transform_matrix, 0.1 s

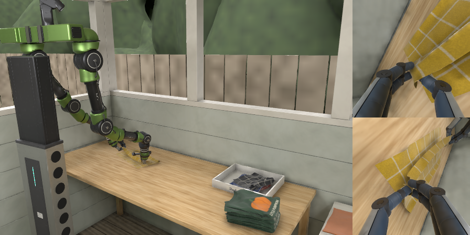R 518 -224 856, 56 52 -65, 46 47 76, 0, tips 0 -6 146, 12 2 147, -12 4 148. L 663 78 852, 77 -17 -62, -64 -34 -69, 0, tips 0 8 146, 12 -2 147, -12 -4 148. Base. Camera -1069 -1408 1659, 84 48 -25, 49 -87 -2
right matrix: -0.695 0.455 0.557 0.518 0.719 0.466 0.515 -0.224 -0.025 0.759 -0.651 0.856; gripper: 0.000; thumb: 0.000 -0.006 0.146; index: 0.012 0.002 0.147; middle: -0.012 0.004 0.148
left matrix: 0.097 -0.636 0.765 0.663 -0.925 -0.341 -0.166 0.078 0.367 -0.692 -0.622 0.852; gripper: 0.000; thumb: 0.000 0.008 0.146; index: 0.012 -0.002 0.147; middle: -0.012 -0.004 0.148
base: 0.000 0.000 0.000

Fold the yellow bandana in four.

right matrix: -0.707 0.451 0.545 0.502 0.707 0.479 0.521 -0.216 -0.026 0.753 -0.657 0.847; thumb: 0.000 0.004 0.141; index: 0.012 -0.006 0.143; middle: -0.012 -0.006 0.143
left matrix: 0.088 -0.656 0.749 0.650 -0.939 -0.306 -0.158 0.084 0.333 -0.690 -0.643 0.844; thumb: 0.000 -0.002 0.142; index: 0.012 0.005 0.144; middle: -0.012 0.005 0.144
